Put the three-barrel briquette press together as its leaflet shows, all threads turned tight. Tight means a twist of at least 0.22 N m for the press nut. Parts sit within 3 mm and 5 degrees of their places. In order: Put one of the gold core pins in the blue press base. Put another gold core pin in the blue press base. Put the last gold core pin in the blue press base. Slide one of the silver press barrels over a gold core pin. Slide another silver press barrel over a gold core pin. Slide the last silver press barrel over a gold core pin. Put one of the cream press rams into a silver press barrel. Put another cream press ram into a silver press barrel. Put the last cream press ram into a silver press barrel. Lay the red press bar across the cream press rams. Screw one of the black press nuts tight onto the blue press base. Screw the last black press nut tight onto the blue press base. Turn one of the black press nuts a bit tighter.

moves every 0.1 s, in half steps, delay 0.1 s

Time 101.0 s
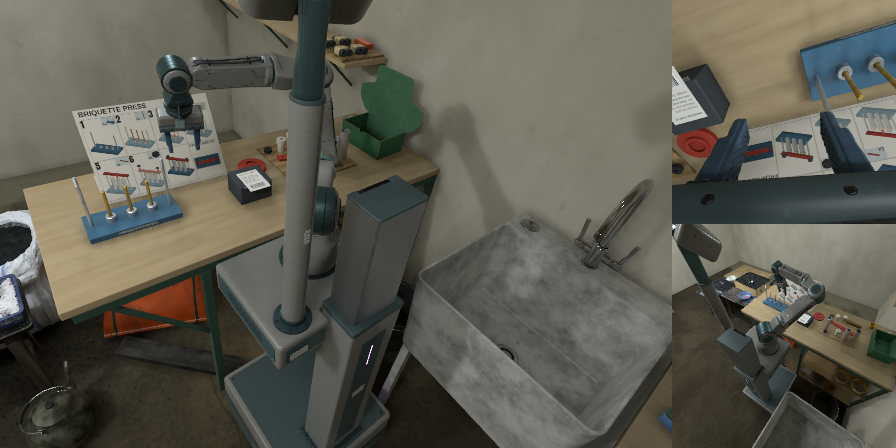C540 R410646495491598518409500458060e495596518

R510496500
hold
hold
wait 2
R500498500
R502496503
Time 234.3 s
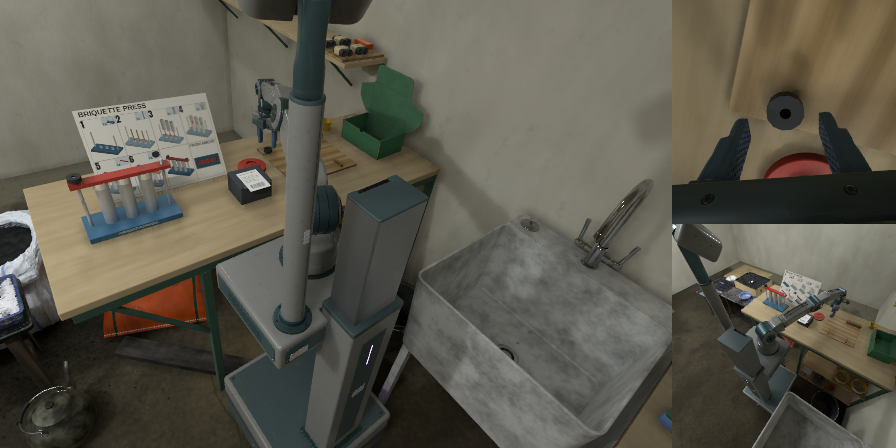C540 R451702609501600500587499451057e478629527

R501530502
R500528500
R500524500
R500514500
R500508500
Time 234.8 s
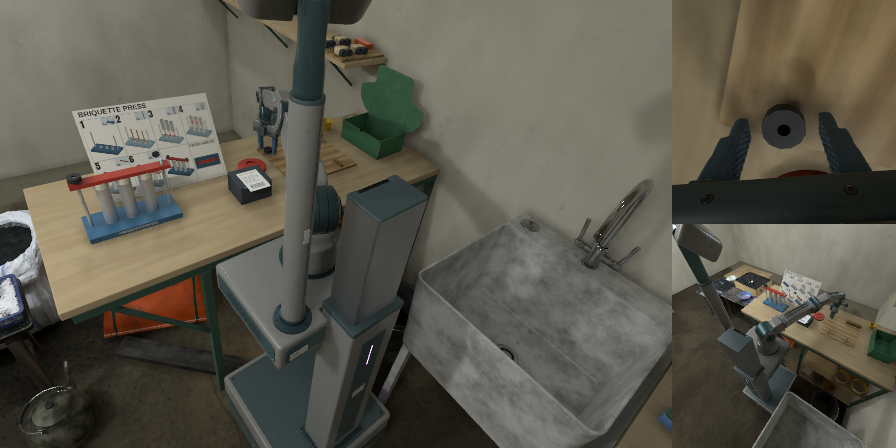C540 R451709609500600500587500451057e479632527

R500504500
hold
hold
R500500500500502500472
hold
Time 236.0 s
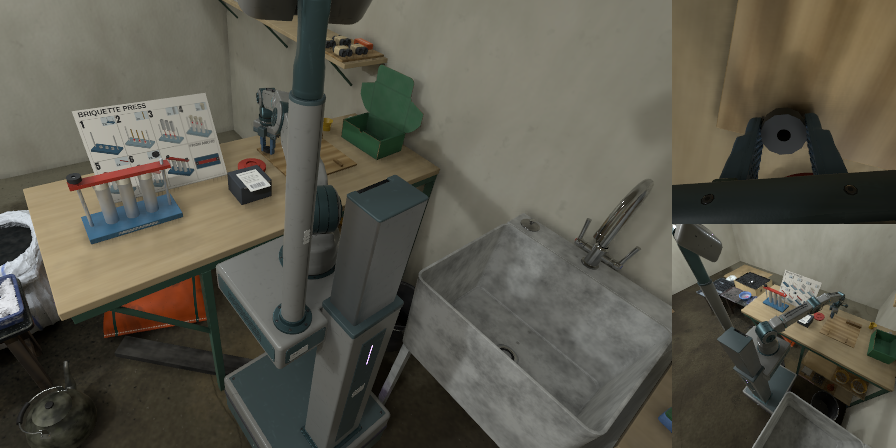C540 R451709609500600500587500450034e478632527

R479440471498488501500
R466436451498482501500
R455438432500478500500
R448442419500474500500e485392454
R446446416500472500500
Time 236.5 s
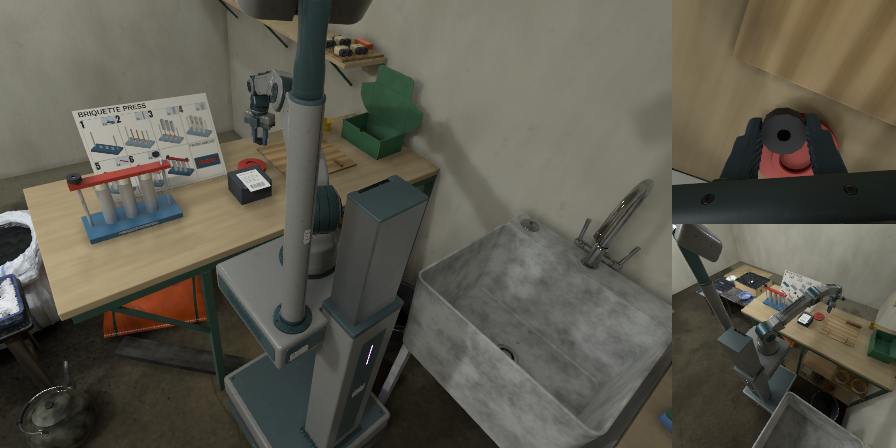C540 R443694597500600500593500463034e479611522

R446452416500470500500
R446454413500468500500
R448454412497466500500
R448454412497464500500
R449454413500464500500
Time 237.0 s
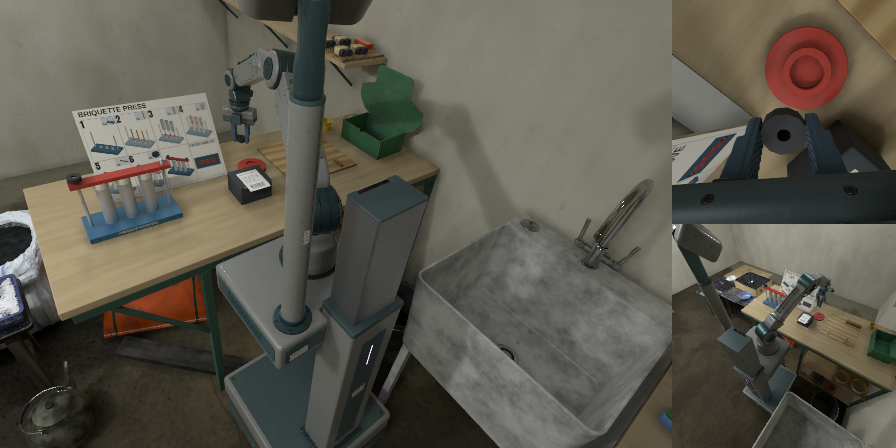C540 R428681572500600500600500494034e475587507

R450454411500464500500
R450456411500464500500
R448458412497464500500
R445460411498464501500
R442464411500464500500
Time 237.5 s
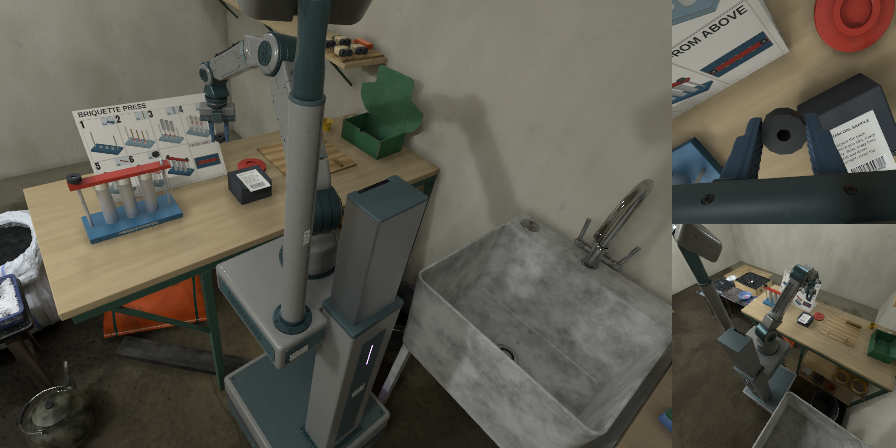C540 R416670552500600500597500524034e474577497

R441466412500466500500
R438470412500466500500
R439472413500468500500
R438474412500470500500
R435478411499470498500
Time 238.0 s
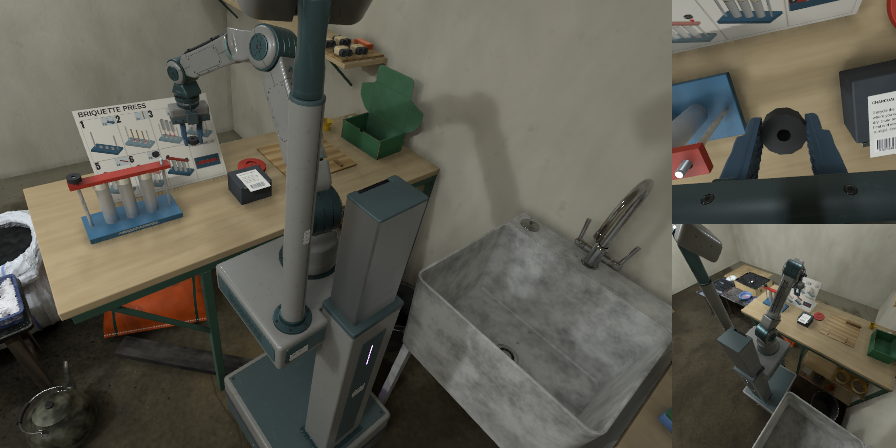C540 R401662528500600501586500552034e471570487

R436482413500472500500
R442488424500478500500
R451494434498484501500
R467504457498490501500
R484512477
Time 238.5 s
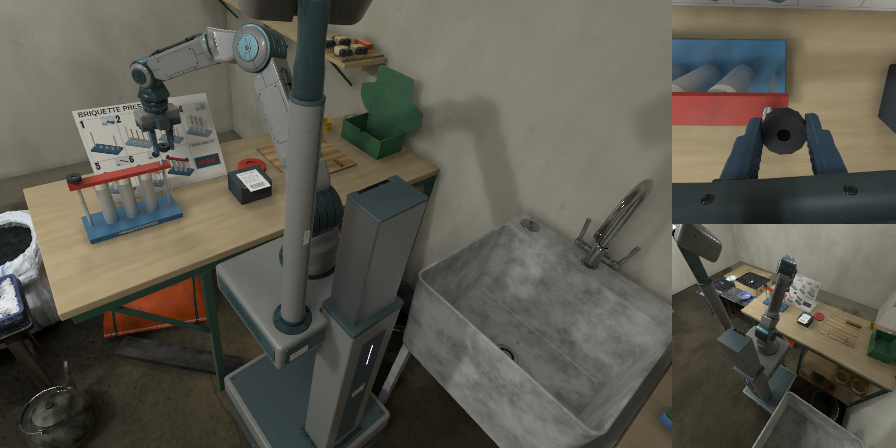C540 R386659509500600500573500568034e464569481

R495510493500498500500
hold
hold
hold
R500506497
R499514496
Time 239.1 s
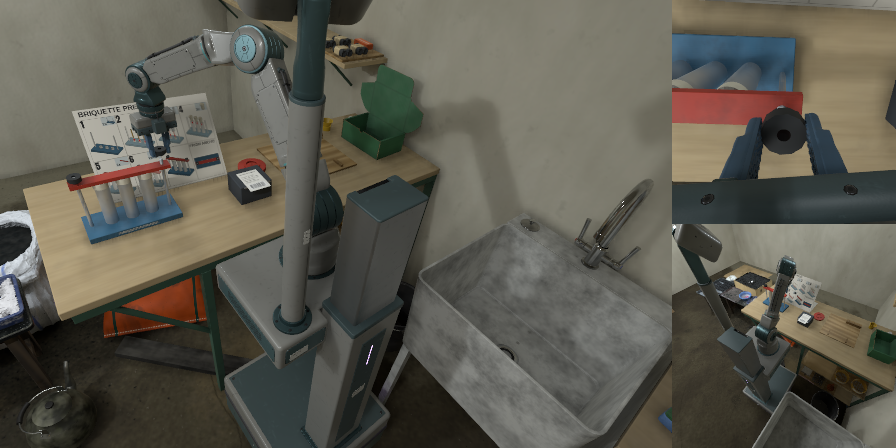C540 R385661507500600500572500569034e463570481

R499516496
R500514500
R500512500
R500514500
R500514500
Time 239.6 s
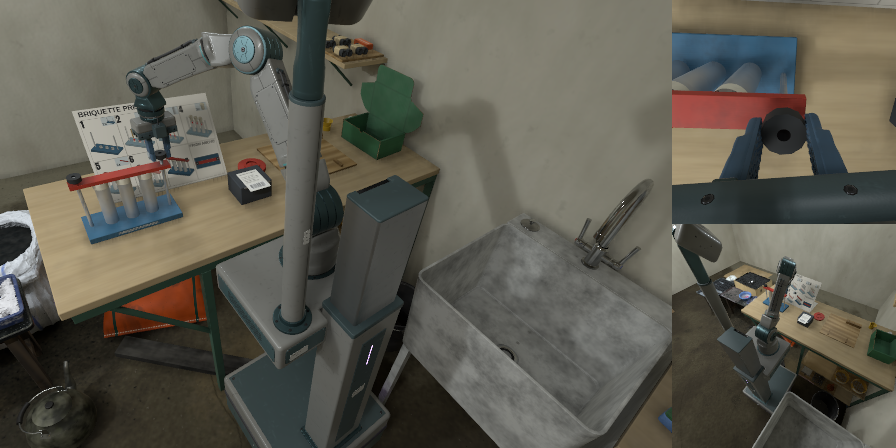C540 R385664506500600500572500569034e462571482

R500516500
hold
hold
R500504500500524500500
R500504500500554500500
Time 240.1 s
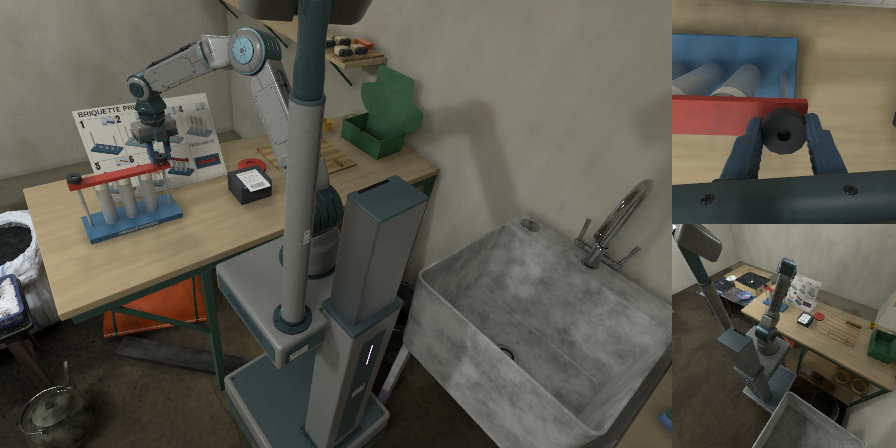C540 R385667506500600501572500569034e461572482

R500504500500586500500
R500504500500608500500
R503504500500622500500
R503504500500626500500
R503504500500626500500
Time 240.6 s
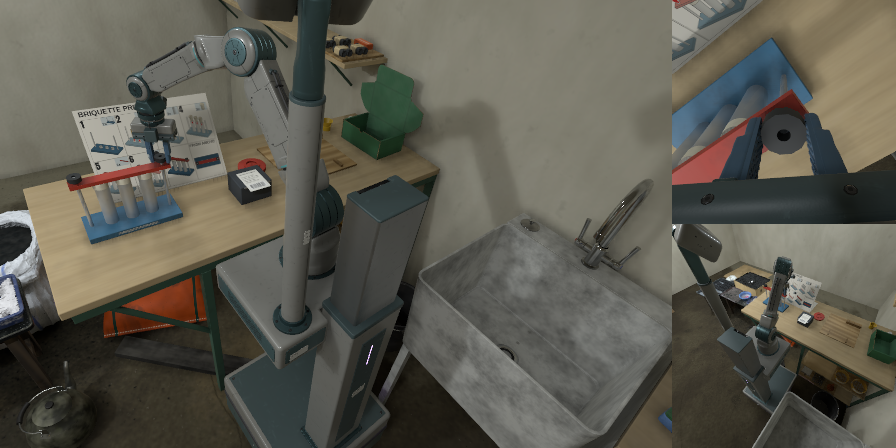C540 R385667506500600500600500500034e458570477

R503504500500624500500
R503504500500624500500
R503504500500626500500
R504504499500626500500e479498466
R504504499499626498500
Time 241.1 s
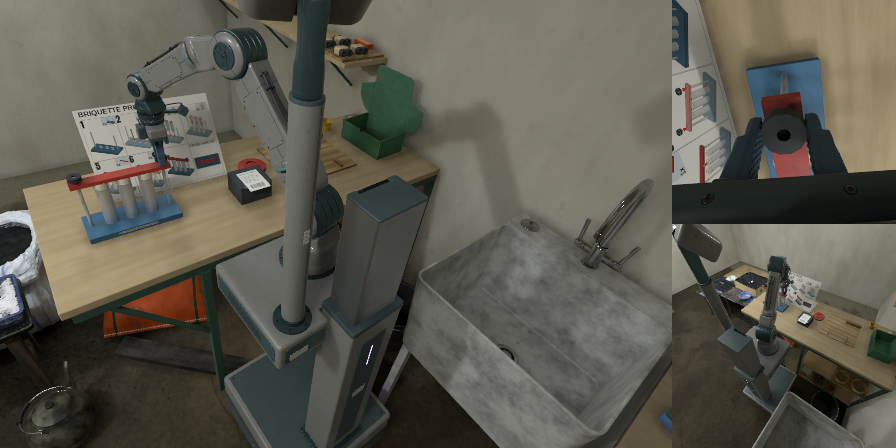C540 R384667507500600500544500410034e454569470

R504502499499626498500
R504502499499624498500
R504502499499624498500
R506502498499626498500
R505502497500626500500
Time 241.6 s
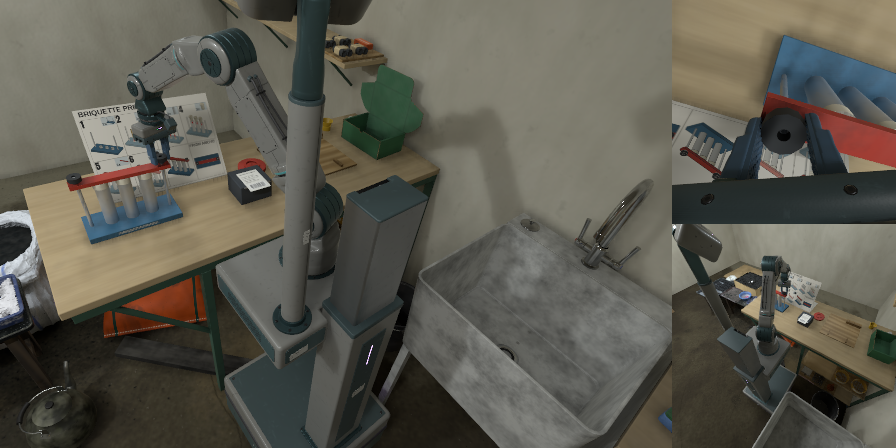C540 R384667507500600500440500420034e450569463

R505502497500626500500
R503502498500624500500
R503502498498624501500
R503502498498626501500
R502502496500626500500
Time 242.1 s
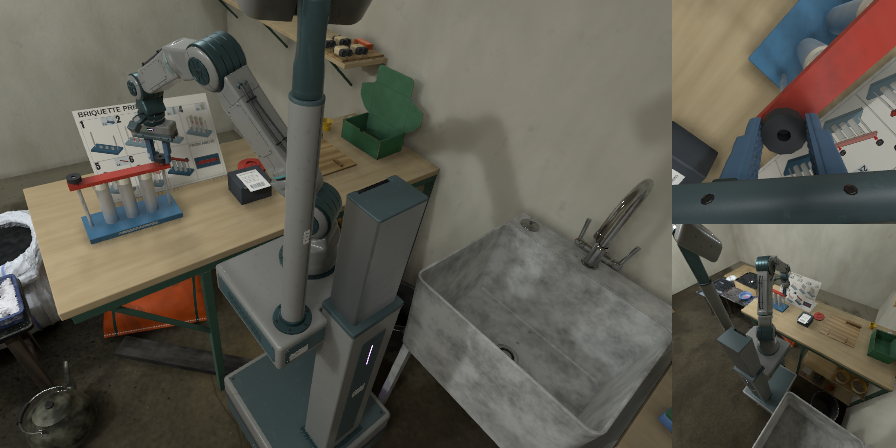C540 R385667507500600500402500518034e446570456

R502502496500626500500
R500502497500624500500
R500502497500624500500e475514464
R502502499500620500500
R502502499501600502500
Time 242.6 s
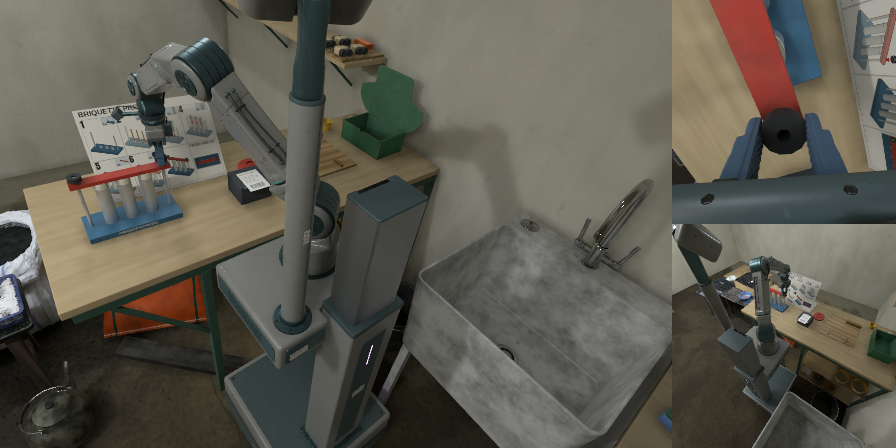C540 R385667507500600500483500599034e439574447

R502502499501574502500
R500502500500542500500
hold
hold
hold
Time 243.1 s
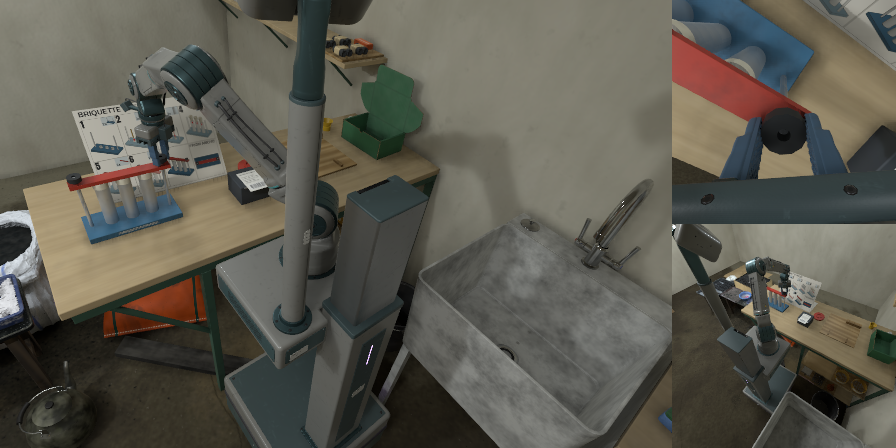C540 R385667507500600500528500596034e437575444

R500502500500500500510
hold
hold
hold
R500498500500486500500
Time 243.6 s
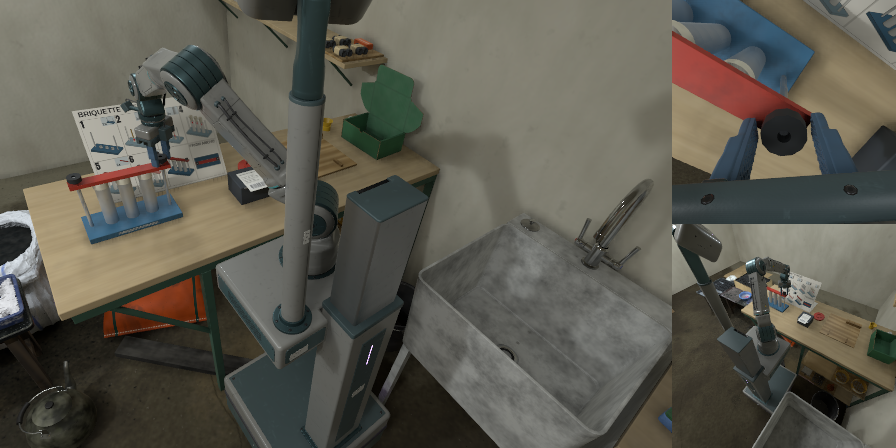C540 R385668507500600500528500596044e437575444

R500498500500462500500
R500500500500432500500
R502500499500402500500
R502500499500384500500
R501498502500378500500
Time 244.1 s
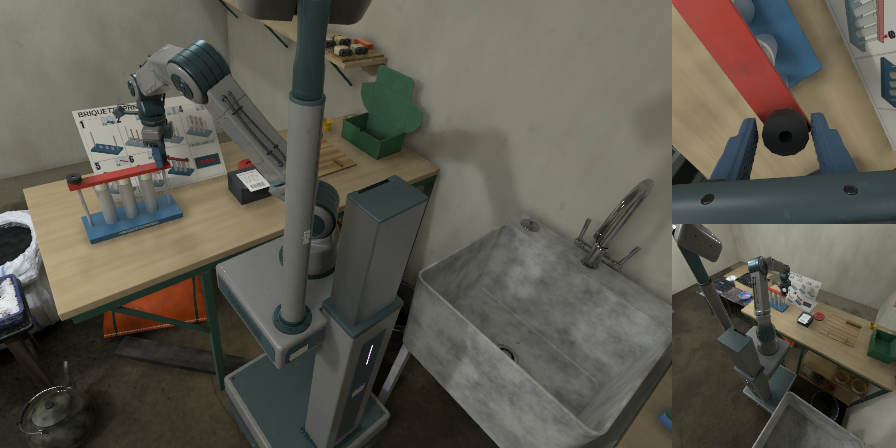C540 R385668506500600500473500596044e440573447

R500500500499376498500
R500500500499376498500
R500500500500376500500
R500500500500376500500
R500500500500376500500
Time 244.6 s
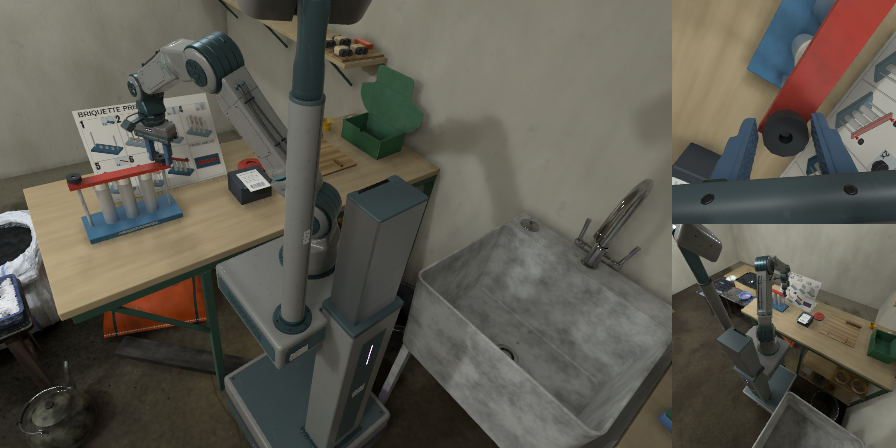C540 R385667506500600500402500519044e445570455

R500500500500378500500
R503500500499378498500
R502500499499376498500e513498522
R500500500499376498500
R500500500500376500500
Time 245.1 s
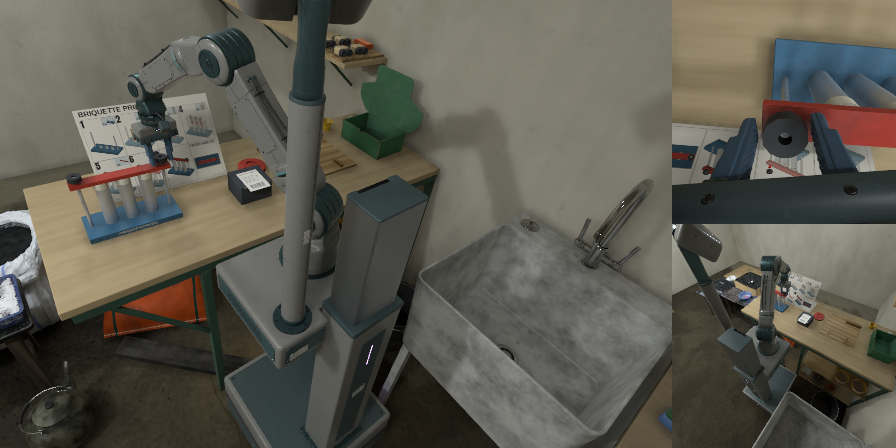C540 R385667506501600500439500420044e450569462

R501500502498378501500
R500498500498378501500
R500498500500376500500
R500500500500376500500
R502502499500376500500
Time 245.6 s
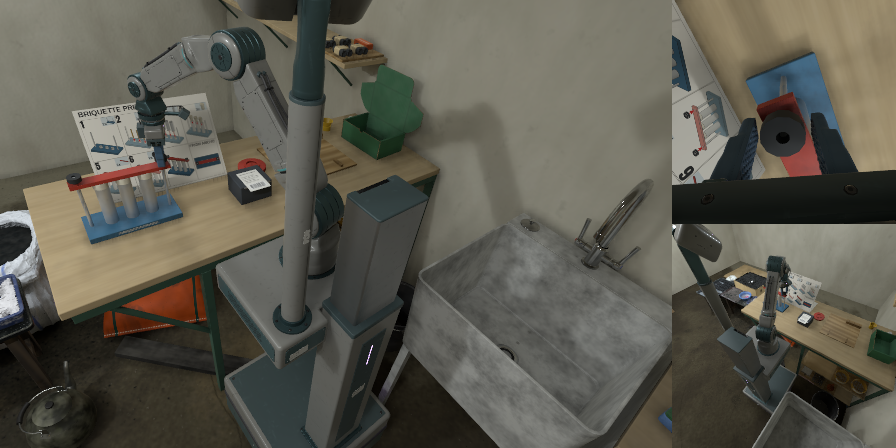C540 R385667506500600500554500416044e455569471

R500500500500376500500
R500500500500376500500
R500500500500378500500
R500500500500378500500e513506522
R500498500500376500500
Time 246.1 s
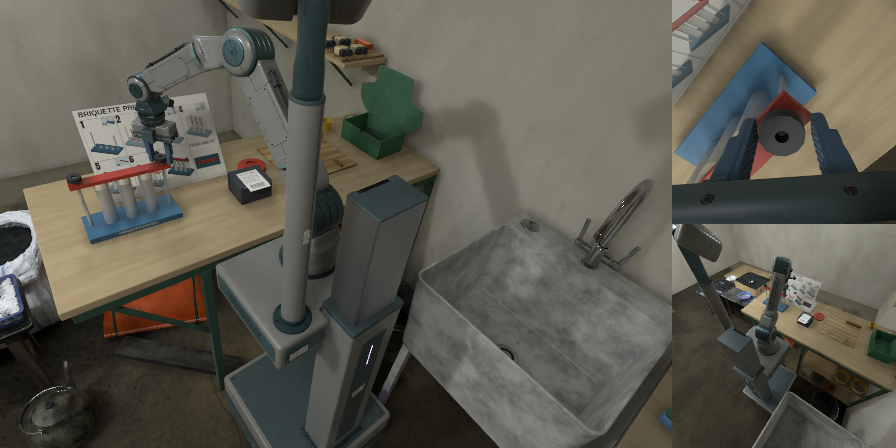C540 R385667506500600500600500499044e458570477

R500500500500388500500
R501500502500414500500
R501500502500446500485
R500500500500474500500
hold
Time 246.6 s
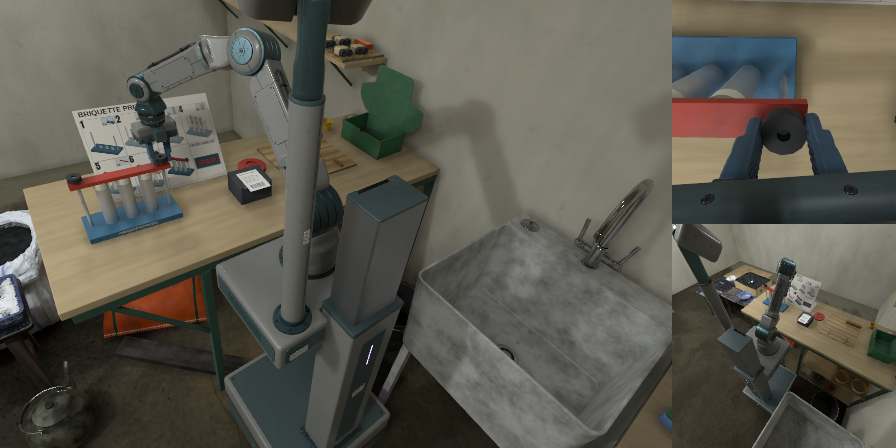C540 R385667507500600501572499569034e461572482

hold
R502500499500514500494
R502500499500538500500
R502500499500570500500
R503500500500598500500
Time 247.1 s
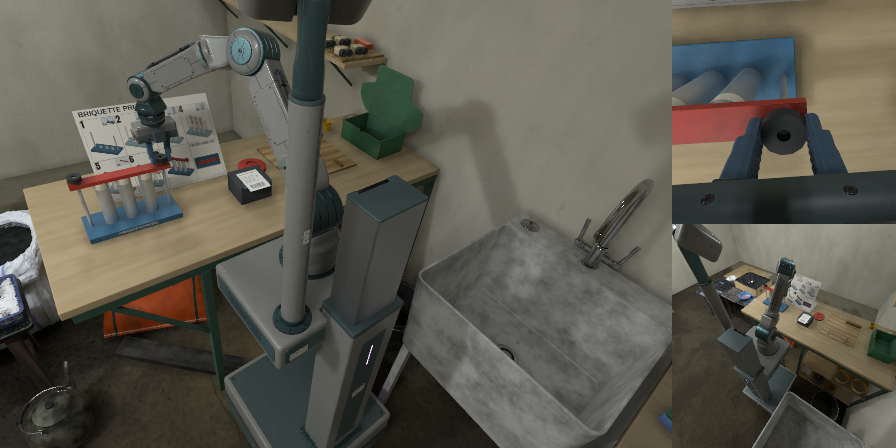C540 R385667506500600501583500556034e461571482

R503500500500616500500
R503500500500624500500
R503500500500626500500
R503500500500626500500
R503500500500626500500
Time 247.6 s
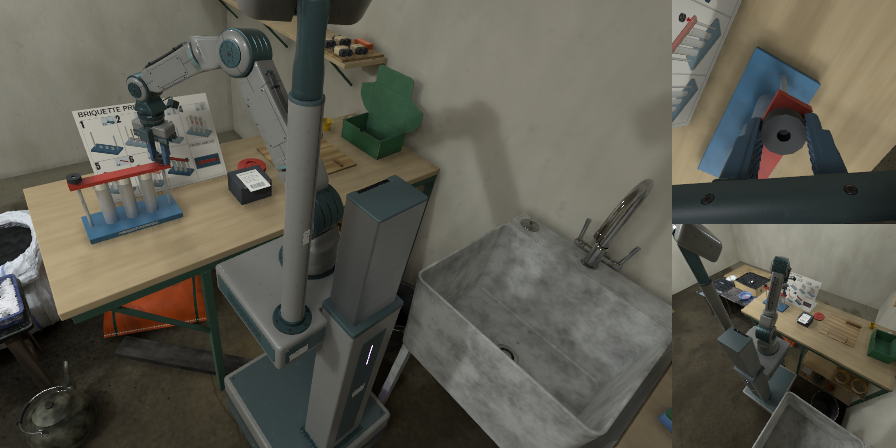C540 R385667506500600500590500457034e457570475

R504500499500626500500
R504500499502626499500
R504500499502626499500
R504500499500626500500
R506500498499626498500
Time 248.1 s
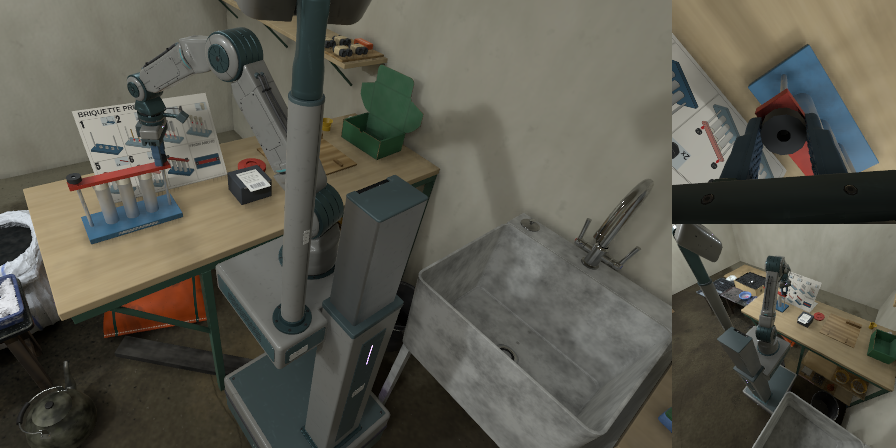C540 R384667507500600500502500400034e453569468

R506500498499624498500
R506500498499624498500e479500466
R506500498499626498500
R505500497500626500500
R505500497500626500500
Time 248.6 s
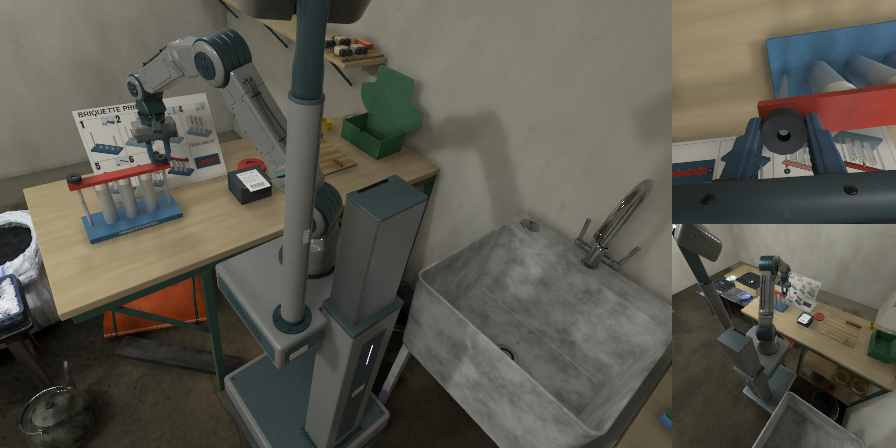C540 R385667507500600500411500454034e448569460

R505500497500626500500
R503500498500624500500
R502500496500624500500
R502500496500626500500
R502498496500626500500
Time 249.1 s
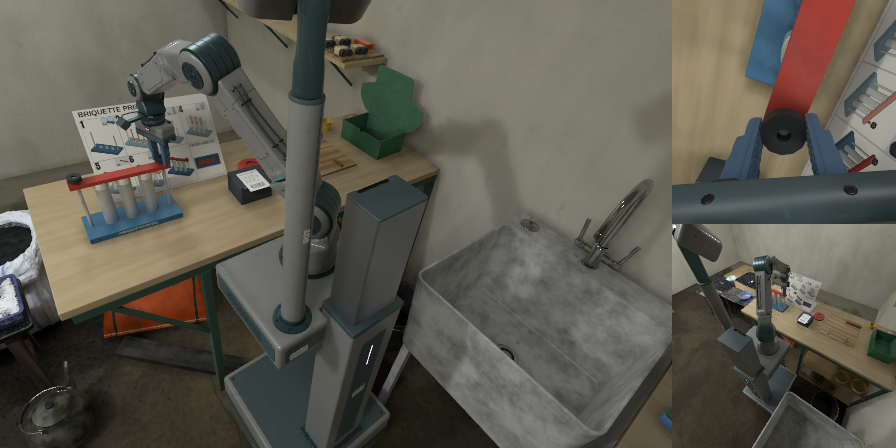C540 R385668507500600500419500559034e444571453

R500498497500626500500
R500498497501624502500
R502498499501612502500
R502498499500588500500
R500498500500556500500
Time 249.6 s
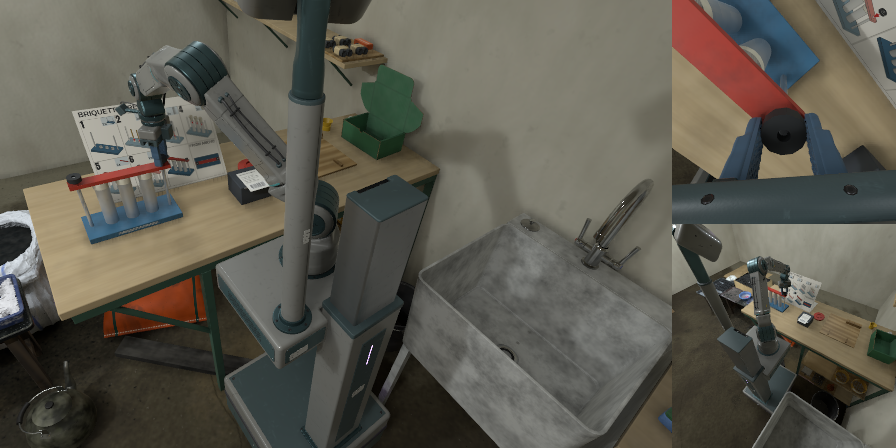C540 R385668507500600500511500599034e439574446

R500498500500526500500
hold
hold
R500498500501498502510
hold
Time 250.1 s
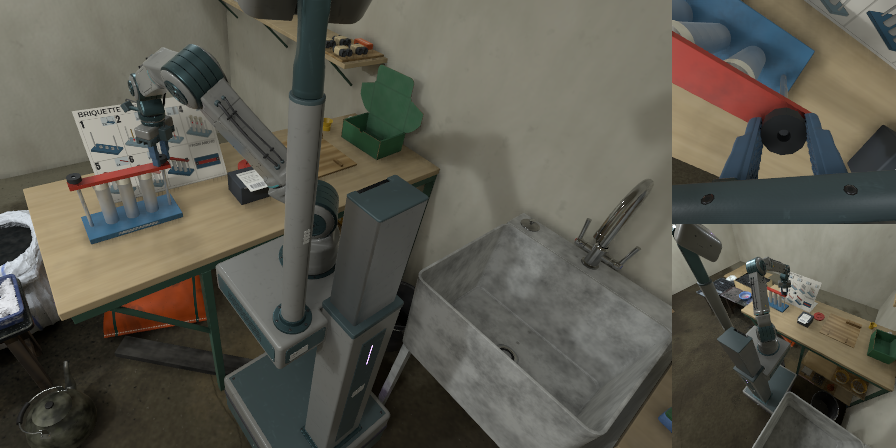C540 R385668507500600500528500596034e437575445

R500498500500500500500
hold
R500500500500496500500
R502500499500474500500
R502500499500448500500
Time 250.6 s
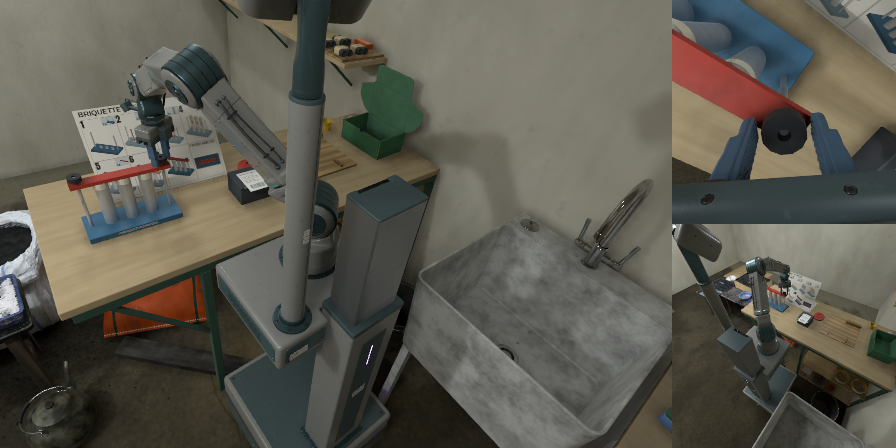C540 R385667506500600500525500597044e438574444

R500500500500416500500
R500500500500392500500
R501500502500378500500
R501500502500376500500e517492525
R500500500499376498500
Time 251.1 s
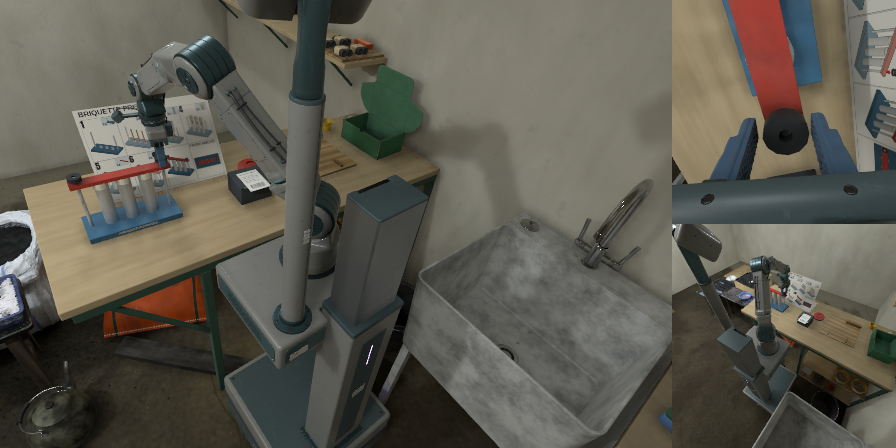C540 R385668506500600500443500582044e442572450

R499500498500376500500
R500500500500376500500
R503500500500376500500
R500500500500376500500
R500500500499376498500
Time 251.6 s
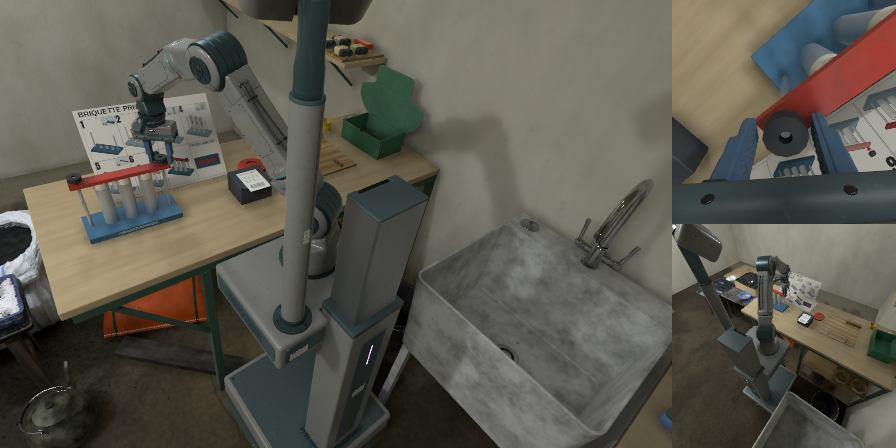C540 R385668506500600500401500485044e446570457

R501500502499376498500
R500500500500374500500
R502500499500374500500
R502500499500376500500
R501500502500376500500
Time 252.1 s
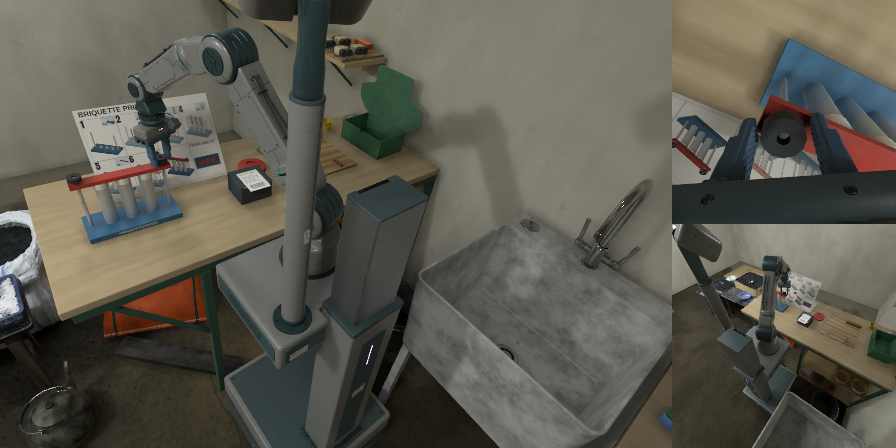C540 R385668506501600500471500404044e451569464

R500500500500376500500
R500500500500376500500
R500500500499376498500
R500500500499376498500
R500500500500376500500e513502522
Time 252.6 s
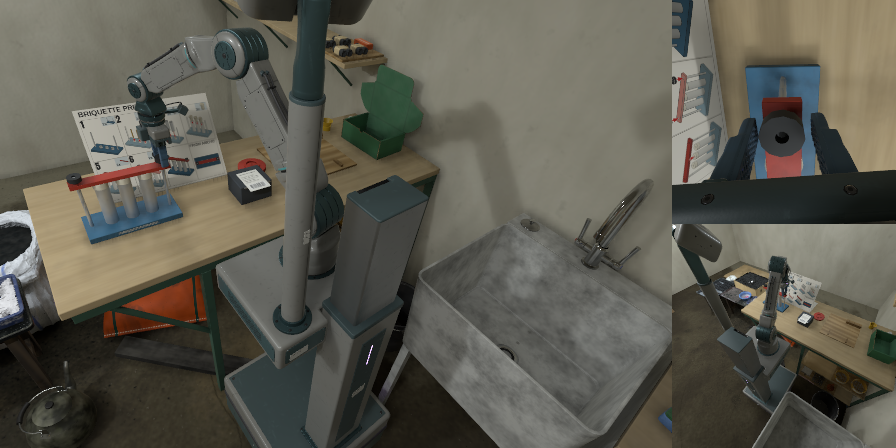C540 R385668506501600500580499440044e456570473

R500500500498376501500
R500500500500376500500
R501500502500376500500
R500500500500380500500
R500500500498400501500
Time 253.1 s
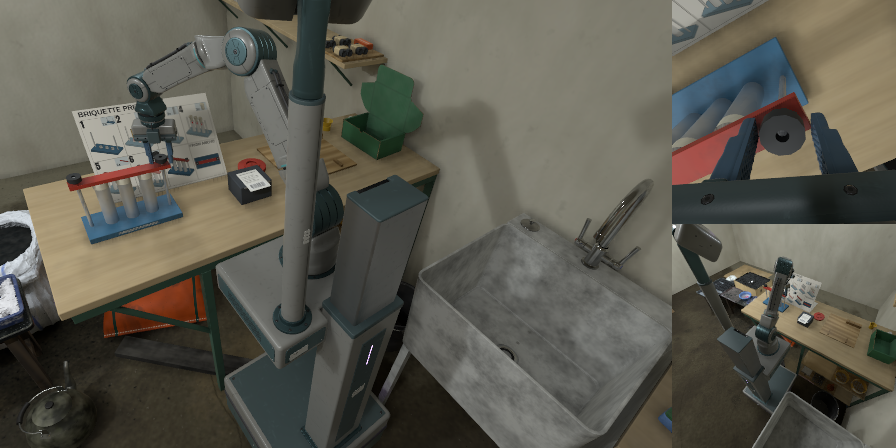C540 R385667507501600501594499535044e459571479

R500500500498426501485
R502500499500460500500
R502500499
hold
R502500499500504500494
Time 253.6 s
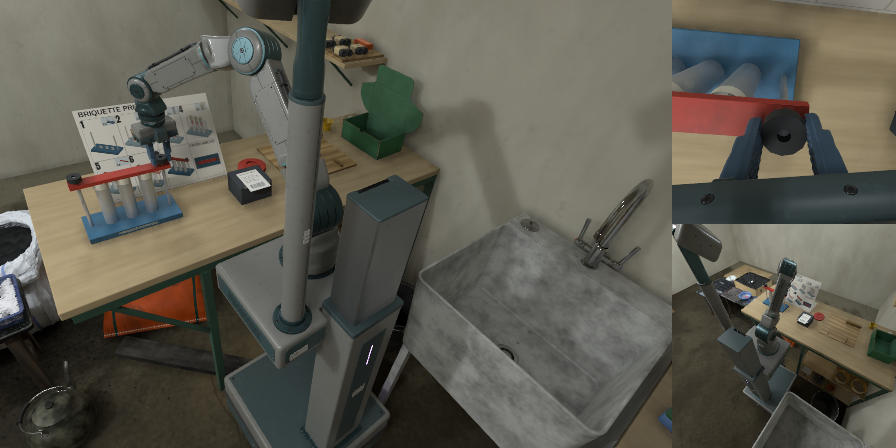C540 R385668507500600501569500573035e461572483

R502500499500526500500
R502500499500552500500
R502500499500586500500
R503500500500610500500
R503500500500624500500
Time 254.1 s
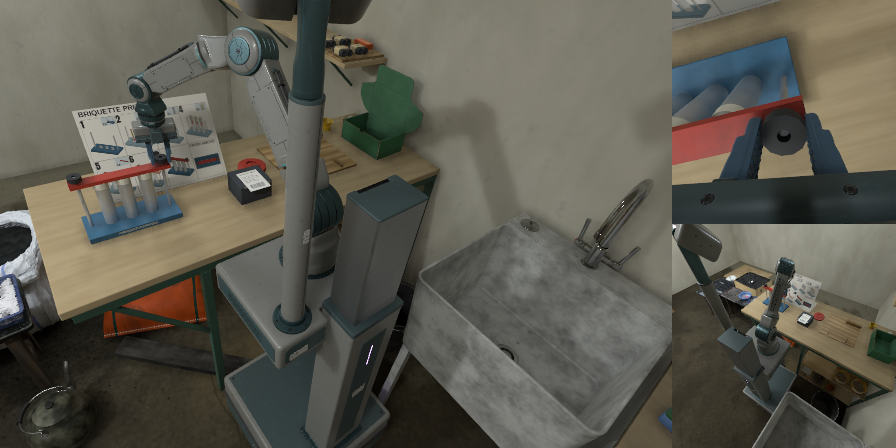C540 R385668507500600500593500536034e460571481

R503500500500626500500
R503500500500628500500
R503500500500628500500
R504500499500626500500
R504500499500626500500
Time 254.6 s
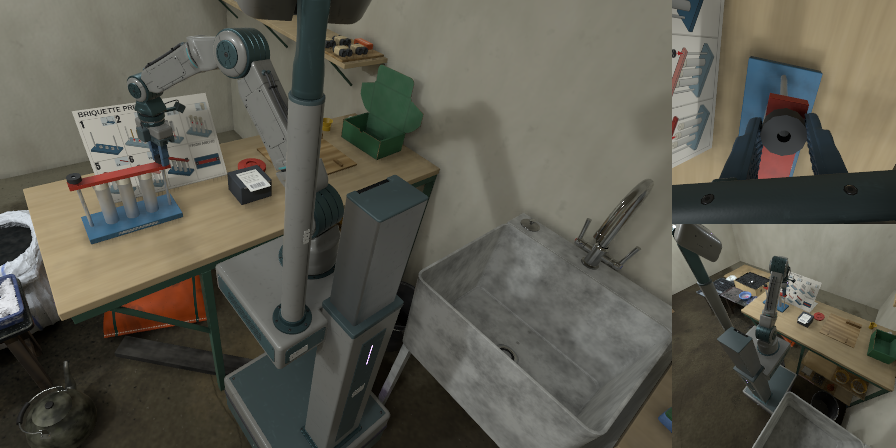C540 R385668507500600500573500432034e456570473

R504500499500626500500
R504500499499626498500
R504500499499628498500e479500466
R504500499499628498500
R504500499499626498500
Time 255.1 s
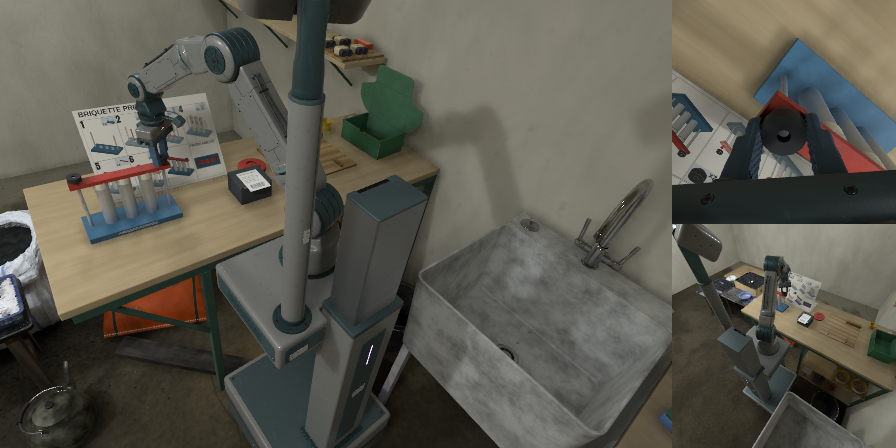C540 R384668507500600500471500404034e452569466

R503500498500626500500
R503500498500626500500
R503498498500628500500
R503498498499628498500
R503498498500626500500
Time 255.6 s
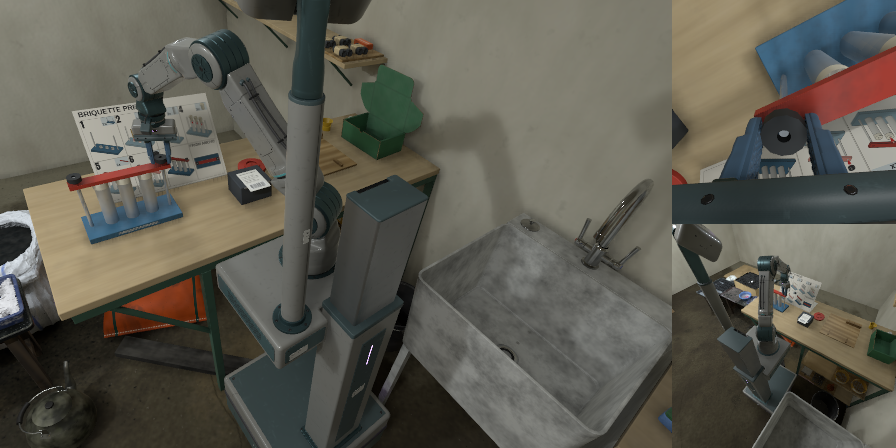C540 R385668507500600500401500484034e447570459

R503498498500626500500
R503498498500626500500
R503498498500626500500
R502498499500626500500
R502498499500628500500
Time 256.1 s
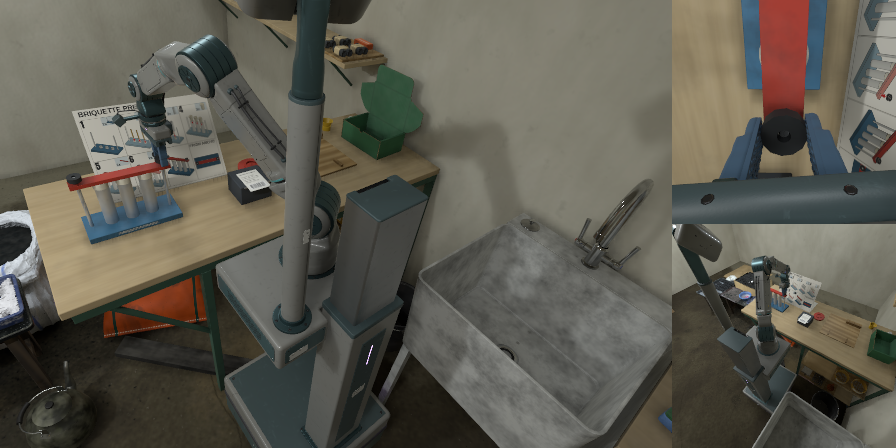C540 R385668507500600500442500581034e442571452

R502498499500624500500e475516464
R502498499500600500500
R502498499500572500500
R502498499500540500500
hold
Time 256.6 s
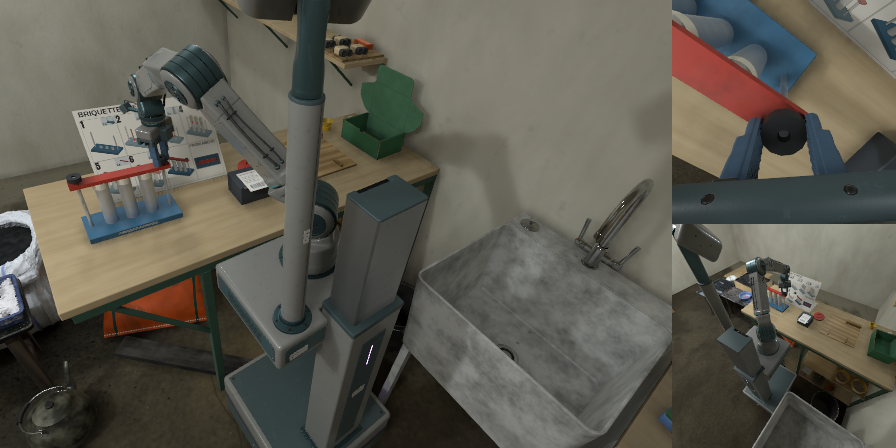C540 R385668507500600500525500597034e437575445

hold
hold
R502498499500500500510
hold
hold
hold
